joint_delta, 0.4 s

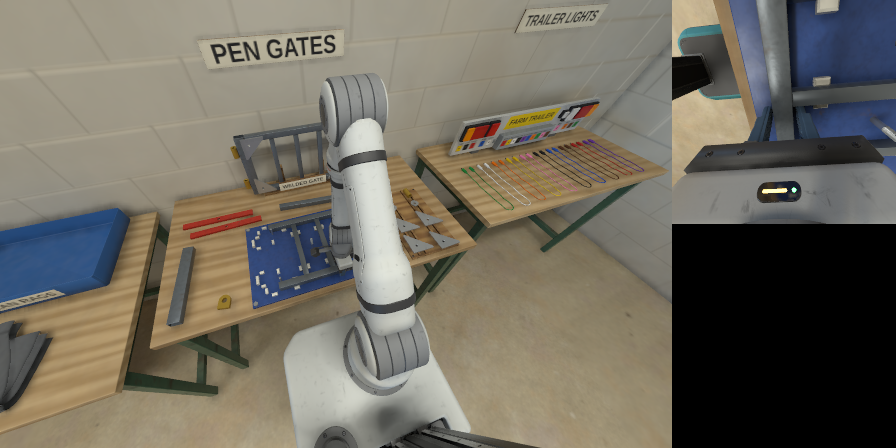R joints 3 38 142 12 0 -105, 374 -16 17, 0 0 -100, 100 0 0, 34. Torso joints 599. Base. Camera -4 126 776, 60 -20 -78, -31 -95 0

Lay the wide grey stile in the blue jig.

R481422513394564643500 B500500500
